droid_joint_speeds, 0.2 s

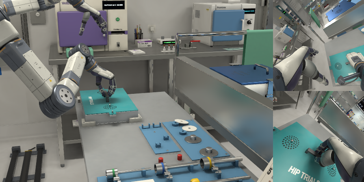R joints 29 21 -48 112 2 -96 61, 525 -95 82, 4 0 -100, 97 -22 4, 9, tips 15 33 124, 22 58 126, 4 58 126, -13 57 122, -28 53 110. L joints 98 27 -80 112 65 -96 82, 521 31 343, 0 0 -100, -100 0 0, 96, tips 15 12 123, 21 -106 124, 4 -106 125, -13 -107 122, -28 -104 102. Torso joints 781. Base. Camera -30 -1433 526, 45 85 -29, 88 -47 -1

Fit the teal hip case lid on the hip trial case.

[-0.01, 0.00, 0.00, -0.02, 0.00, 0.02, 0.00, 1.00, 0.004, -0.058, 0.018, 0.005, 0.042, 0.015, -0.001, 0.013, 0.006, -0.001, 0.012, 0.003, 0.000, 0.000, 0.000, 0.00, 0.00, 0.00, -0.01, 0.00, 0.00, -0.01, 0.00, 0.000, 0.000, 0.000, 0.000, 0.000, 0.000, 0.000, 0.000, 0.000, 0.000, 0.000, 0.000, 0.000, 0.000, 0.000, 0.000, 0.000, 0.000, 0.00]
